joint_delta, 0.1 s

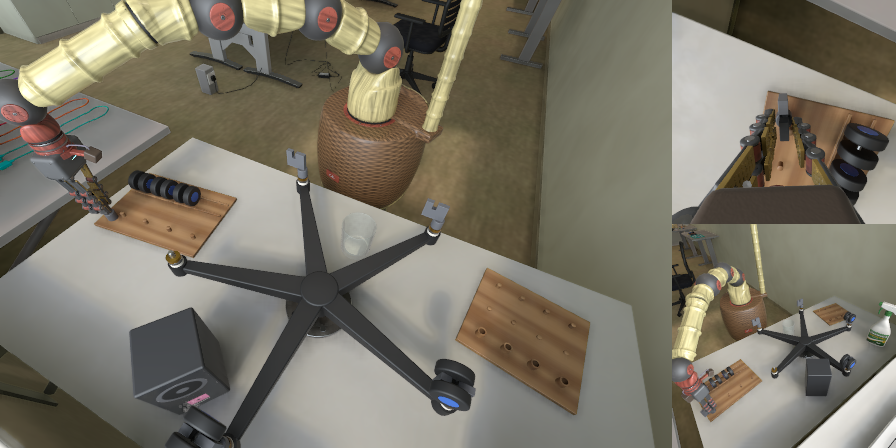R joints 18 61 11 39 0 68 30, 818 -249 70, -1 0 -100, -74 -68 0, 22. Torso joints 184. Base. Camera 790 539 679, -48 -41 -78, -70 71 6

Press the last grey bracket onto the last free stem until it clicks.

R500505505501500488500500 B500500500
